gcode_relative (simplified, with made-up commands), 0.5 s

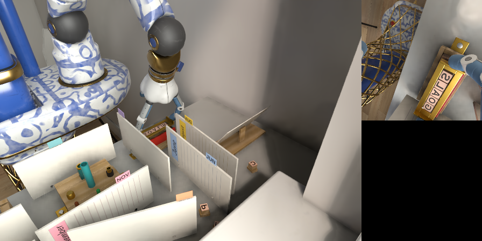R 122 -318 77, 4 36 -93, -17 -92 -36, 129, tips 0 -82 146, 39 24 148, -77 43 144. Base. Camera -192 -813 470, 51 63 -59, 76 -65 -5

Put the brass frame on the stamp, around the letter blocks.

G91 G1 X0.0 Y0.0 Z-5.8 A0.0 B0.0 C0.0 S113.5
